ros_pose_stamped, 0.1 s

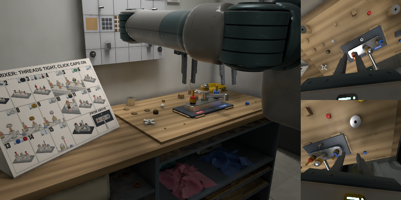R 597 -319 119, -27 13 -95, -39 -92 -1, 45. L 614 -81 153, 1 0 -100, -29 -96 0, 30. Base. Camera -225 639 398, 81 -50 -29, -53 -85 0
right_pose: {position: {x: 0.5965, y: -0.3189, z: 0.1187}, orientation: {x: -0.969, y: 0.195, z: 0.146, w: 0.036}}
right_gripper: {position: 0.0451}
left_pose: {position: {x: 0.6143, y: -0.0807, z: 0.1527}, orientation: {x: 0.989, y: -0.148, z: 0.003, w: 0.001}}
left_gripper: {position: 0.0300}
base: {forward: 0.0000, left: 0.0000, turn_left: 0.000}

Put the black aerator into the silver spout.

right_pose: {position: {x: 0.5291, y: -0.3061, z: 0.1070}, orientation: {x: -0.877, y: 0.379, z: 0.268, w: 0.122}}
right_gripper: {position: 0.0386}
left_pose: {position: {x: 0.6343, y: -0.0155, z: 0.1249}, orientation: {x: 0.998, y: -0.068, z: -0.001, w: -0.001}}
